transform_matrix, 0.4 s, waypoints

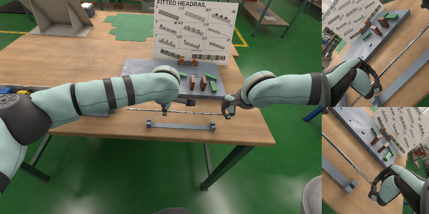R 391 -374 27, -17 7 -98, 92 -34 -18, 0, tips 15 31 90, 16 44 92, 5 38 53. L 466 -166 28, -16 6 -99, -92 34 17, 0, tips 14 -31 90, 16 -44 92, 5 -38 53. Base. Head -18 42. Camera 142 -29 467, 61 -23 -76, -30 -95 4
right matrix: 0.349 0.922 -0.170 0.391 0.937 -0.343 0.067 -0.374 0.003 -0.183 -0.983 0.027; gripper: 0.000; thumb: 0.015 0.031 0.090; index: 0.016 0.044 0.092; middle: 0.005 0.038 0.053
left matrix: -0.346 -0.925 -0.158 0.466 -0.938 0.340 0.065 -0.166 -0.006 0.170 -0.985 0.028; gripper: 0.000; thumb: 0.014 -0.031 0.090; index: 0.016 -0.044 0.092; middle: 0.005 -0.038 0.053
base: 0.000 0.000 0.000
head: -0.313 0.729

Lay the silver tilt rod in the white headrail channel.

right matrix: 0.348 0.922 -0.170 0.467 0.937 -0.342 0.065 -0.320 0.002 -0.182 -0.983 0.026; thumb: 0.015 0.036 0.088; index: 0.017 0.039 0.089
left matrix: -0.346 -0.925 -0.159 0.542 -0.938 0.340 0.065 -0.113 -0.006 0.171 -0.985 0.026; thumb: 0.015 -0.036 0.088; index: 0.017 -0.038 0.088
